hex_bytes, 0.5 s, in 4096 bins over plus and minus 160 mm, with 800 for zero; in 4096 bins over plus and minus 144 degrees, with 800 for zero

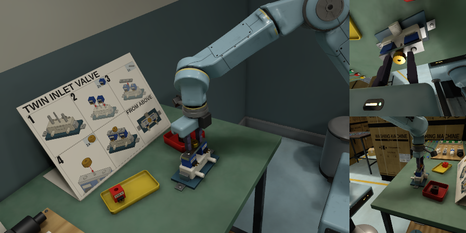R 12 500 659, 0 100 -1, 71 1 71, 34. Base. Camera 603, -6 53 84, 99 11 0

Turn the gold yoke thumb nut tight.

8347C47FC8008056F0C64800800800
